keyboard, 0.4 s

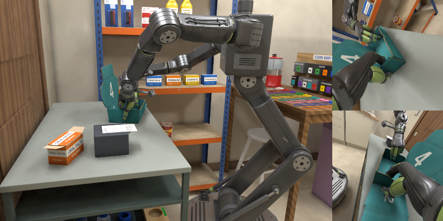R -150 335 1368, 19 94 -29, -16 -26 -95, 25, tips 15 27 125, 24 67 125, 6 67 125, -9 41 66, -21 39 59. L -181 342 1155, -31 95 5, -7 3 -100, 7, tips 16 -41 124, 22 -63 124, 6 -64 123, -10 -44 56, -22 -42 50. Base. Camera 372, 0 26 97, 100 -2 0

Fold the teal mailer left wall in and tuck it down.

R> a3 f2 ring -1 0 0 L> a4 r22 w1 i1 z3 thumb -1 18 6 index -1 -4 1 middle 0 -2 0 B 0 0 -0.1
